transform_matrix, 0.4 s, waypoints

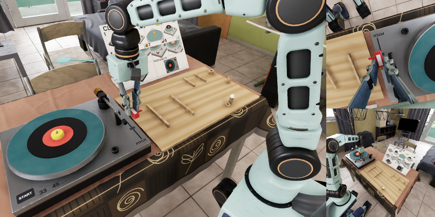R 465 159 163, 1 0 -100, 18 98 0, 17. Base. Camera 39 476 583, 52 -58 -63, -73 -69 2
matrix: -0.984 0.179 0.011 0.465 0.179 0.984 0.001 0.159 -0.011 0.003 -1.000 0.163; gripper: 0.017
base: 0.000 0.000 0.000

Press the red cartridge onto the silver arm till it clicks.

matrix: -0.985 0.172 0.018 0.416 0.172 0.985 -0.004 0.199 -0.018 -0.001 -1.000 0.148; gripper: 0.000
base: 0.000 0.001 0.000
